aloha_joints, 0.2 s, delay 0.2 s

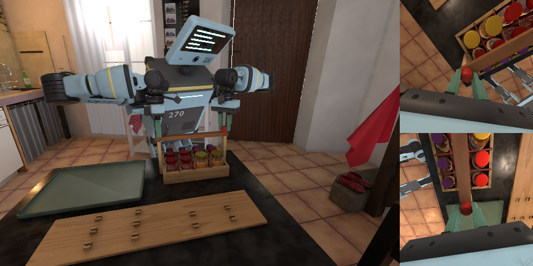R joints 143 63 -92 136 -72 95 -4, 358 -254 932, -1 -1 -100, 98 -22 -1, 25. L joints 132 16 -85 101 99 -96 21, 457 12 933, 1 1 -100, -91 -42 -1, 25. Torso joints 318. Base. Camera 1021 -483 1172, -79 51 -33, 55 84 -1
[2.304, 0.273, -1.484, 1.756, 1.733, -1.675, 0.359, 0.23, 2.489, 1.104, -1.614, 2.376, -1.264, 1.658, -0.068, 0.23, 0.318, 0.000, 0.000, 0.000]

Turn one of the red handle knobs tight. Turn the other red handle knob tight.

[2.275, 0.263, -1.441, 1.752, 1.708, -1.708, -0.478, 0.00, 2.554, 1.103, -1.683, 2.376, -1.255, 1.620, 0.830, 0.00, 0.317, 0.000, 0.000, 0.000]
